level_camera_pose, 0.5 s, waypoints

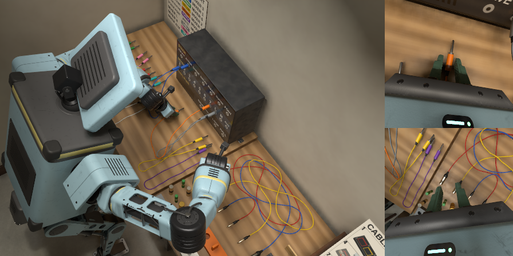R 150 1344 669, 7 93 37, 97 1 -23, 30. L -11 1503 1054, 48 82 30, 52 0 -85, 26. Base. Camera 1519, 4 84 54, 100 -5 0
R537836417507593537597501477030 L497876514548582530552500415026 B500500500

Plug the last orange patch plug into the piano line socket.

R538836417 L497876514548583530552500415000
